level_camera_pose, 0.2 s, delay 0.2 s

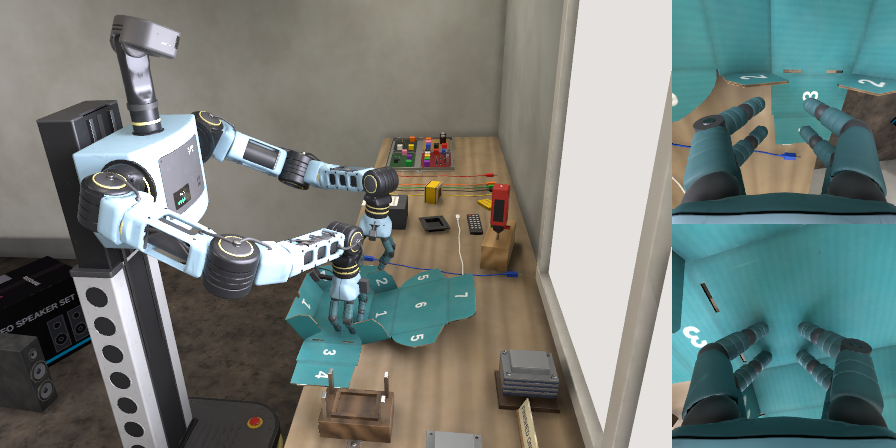R -16 760 1091, 0 100 0, 41 0 91, 29, tips 18 -23 130, 19 22 130, -19 22 130, -19 -22 130. L 48 696 1268, -13 99 2, -98 -14 16, 39, tips 18 27 131, 19 -27 131, -19 -27 131, -19 27 132. Base. Camera 776, -3 42 91, 100 6 0
R496690523500600500541500591029t500500500i500500500m500500500r500500500 L512674567487599502402486516039t500500500i500500500m500500500r500500500 B500500500

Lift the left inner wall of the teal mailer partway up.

R496692523500600500541500591035t500498501i500503501m500503501r500497501 L512673570486599502402486516038m500499500
